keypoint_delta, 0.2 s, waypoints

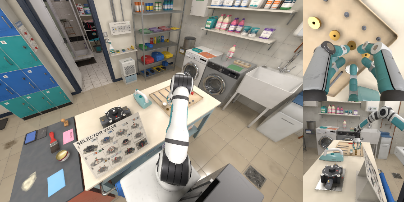R 211 778 755, 0 100 -2, -97 0 -25, 38, tips 0 -27 147, 25 -8 147, 16 22 147, -16 22 146, -26 -9 147. Base. Head -33 44. Camera 856, 0 70 71, 100 0 0

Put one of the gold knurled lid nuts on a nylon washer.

R504525502496501500505501502t500500500i500500500m500500500r500500500l500500500 B500500500
